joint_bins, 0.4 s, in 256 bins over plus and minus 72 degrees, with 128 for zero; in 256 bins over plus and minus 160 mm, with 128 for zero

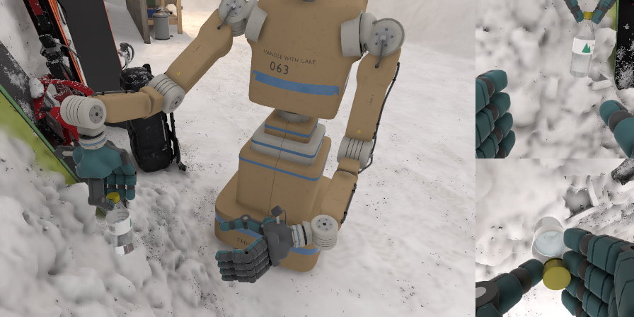R joints 51 29 67 30 -109 166, 644 -337 539, -5 4 -100, -95 -31 3, 21, tips 0 -26 179, 43 21 183, 14 21 183, -14 21 183, -43 21 183. L joints 21 4 70 86 -58 -5, 589 4 456, 43 -88 -20, -90 -44 1, 110, tips 0 70 180, 43 -66 184, 14 -66 184, -14 -66 184, -43 -66 184. Torso joints 209. Camera 1102 227 1112, -77 -32 -55, -41 91 5

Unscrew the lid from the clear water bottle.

143 116 112 120 129 128 9 128 128 128 128 128 128 128 128 128 128 128 128 128 128 128 135 124 118 132 136 123 180 128 128 128 128 128 128 128 128 128 128 128 128 128 128 128 128
